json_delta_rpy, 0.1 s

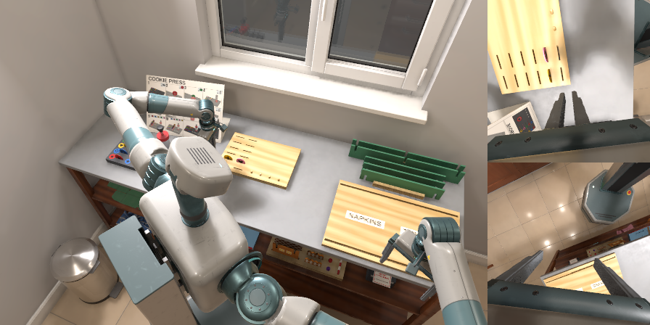R 470 -393 333, 0 0 -100, 0 100 0, 128. L 398 533 117, 0 1 -100, -86 -52 0, 17. Base. Camera -101 -451 1330, 36 53 -77, 80 -60 -4

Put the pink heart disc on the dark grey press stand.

{"left": {"position": {"x": 19.6, "y": -12.6, "z": 0.1}}}
